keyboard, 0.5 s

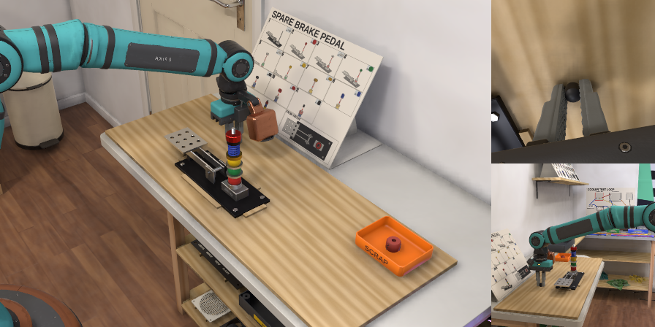R -37 860 1346, 0 100 0, 81 0 59, 15. Camera 887, -1 57 82, 100 1 0

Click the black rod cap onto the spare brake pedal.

> a1 r62 s6 x15
